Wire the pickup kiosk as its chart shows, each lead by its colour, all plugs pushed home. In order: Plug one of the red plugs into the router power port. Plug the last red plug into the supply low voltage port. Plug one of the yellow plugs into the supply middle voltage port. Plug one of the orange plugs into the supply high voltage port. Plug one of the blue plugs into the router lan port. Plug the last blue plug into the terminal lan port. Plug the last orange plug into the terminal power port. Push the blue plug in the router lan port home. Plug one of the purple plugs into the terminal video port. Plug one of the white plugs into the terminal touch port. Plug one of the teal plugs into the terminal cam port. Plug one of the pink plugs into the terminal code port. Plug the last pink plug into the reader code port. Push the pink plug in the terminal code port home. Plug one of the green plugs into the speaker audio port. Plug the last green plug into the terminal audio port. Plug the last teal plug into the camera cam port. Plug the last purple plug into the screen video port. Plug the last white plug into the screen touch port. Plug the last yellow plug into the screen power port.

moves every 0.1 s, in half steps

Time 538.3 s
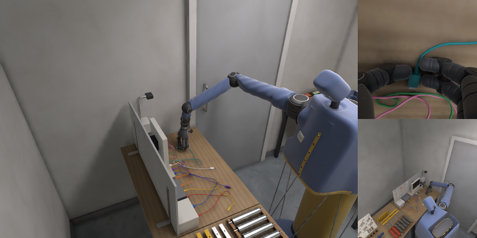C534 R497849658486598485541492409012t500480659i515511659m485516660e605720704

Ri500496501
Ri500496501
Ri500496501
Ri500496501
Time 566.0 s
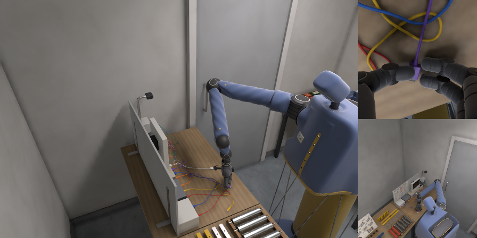C534 R574847554509599489528508596008t500485657i515515660m485515660e560710658

Rt500498502
Rt500497503
hold
R500498494
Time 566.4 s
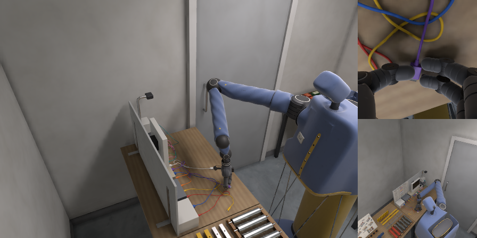C534 R574847553509599488528509596008t500484658i515515660m485515660e561711659

R498500490t500497503
R498502490t500497503
R501504496
hold
hold
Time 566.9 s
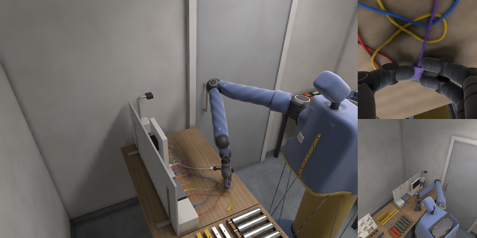C534 R574847552509599488528509596008t500484658i515515660m485515659e560711658

R503506500t500493503i500503500m500504501
Rt500492504
R503506500t500491504m500505502
R504506501m500505502
Rt500497502
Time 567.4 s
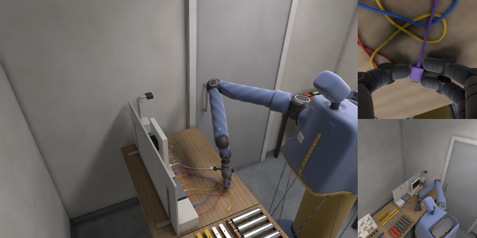C534 R574848552509599488528509596017t500477661i515518660m485515658e560711658

R506504503t500503498m500506504
R504506501t500504498m500506505
R504508501t500503498m500507505
R503508500t500502499m500507506
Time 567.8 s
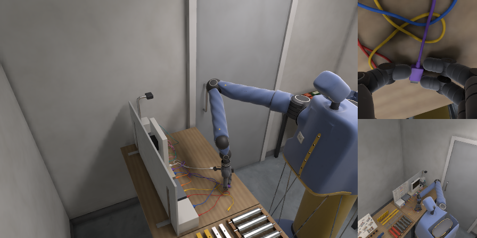C534 R574848553509599488528509596015t500479660i515518660m485515657e560711658

R503510497t500502499m500508507
R503512497t500502499m500509508
R503512497
Rt500502499m500510509
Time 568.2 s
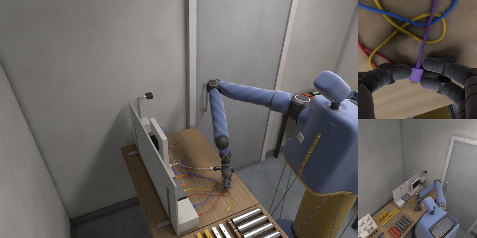C534 R574848553509599488528509596014t500480659i515518660m485515656e560712658

Rt500502499m500511510
R503512500t500502499m500512511
hold
Rm500513512
R503508500t500502499m500514512e500502500
R503504500t500503499m500514513
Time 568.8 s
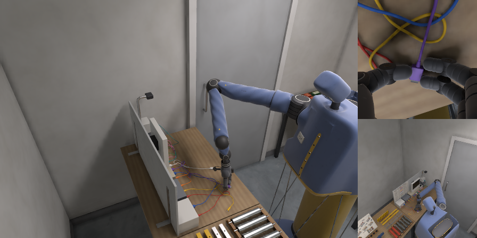C534 R574848553510599488528508596014t500480659i515518660m485516658e560711657

R504506501m500515512
R506510505m500515511
R506514505t500501499
R504516501m500515510
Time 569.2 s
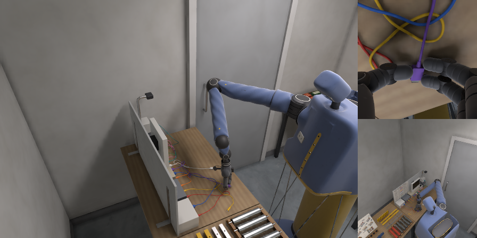C534 R574847553510599488528508596014t500482658i515518660m485519660e560710658

R503518497t500501500
R501512496t500499501m500500501
R501510496m500498500
Rm500497500
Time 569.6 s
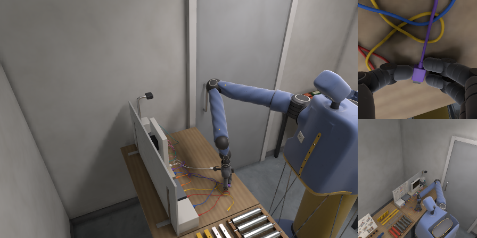C534 R574849553510599489528508596017t500482658i515518660m485525663e560711657

Rm500496500
Rm500496500
Rm500496500
R503500497m500497499
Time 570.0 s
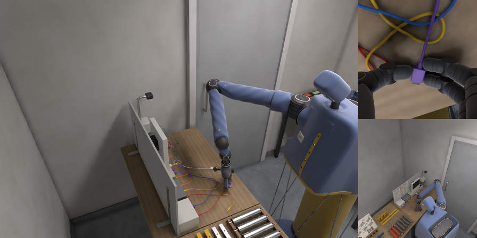C534 R574849553509599489528508596016t500481659i515518659m485520662e560711657

R503496497m500497499
R503494500i500501502
R503496503m500497498
R504500501i500500501m500497498
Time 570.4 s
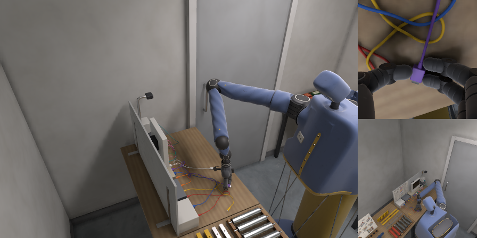C534 R574849553509599488528509596016t500480659i515518660m485519662e560711658

R504502501i500500499m500497498
R504504498m500497498
R501506496i500501500
hold
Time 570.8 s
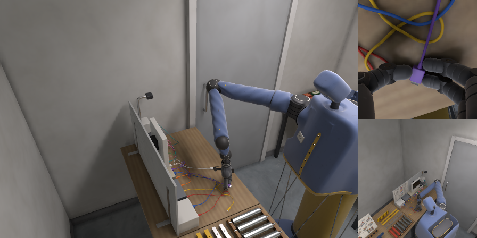C534 R574850553509599488528509596015t500480659i515517659m485518661e560712658

Ri500501502m500497498
hold
Ri500501503
hold
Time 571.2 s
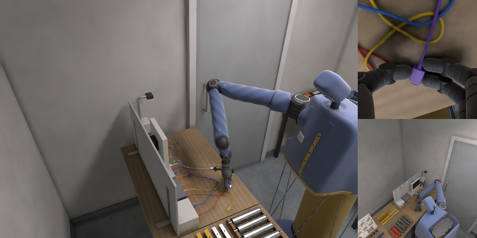C534 R574849553509599489528508596015t500480659i515518659m485518660e560712658

hold
R501504499506504497500i500501503
R500504500513508495500
R497504500515510492500i500502503
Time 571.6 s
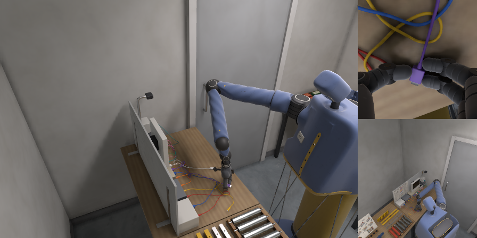C534 R574850554510599493531504595015t500480659i515516659m485518660e558711654

R496504502515510492500
R499504501510508495500t500502500
Ri500504504
hold
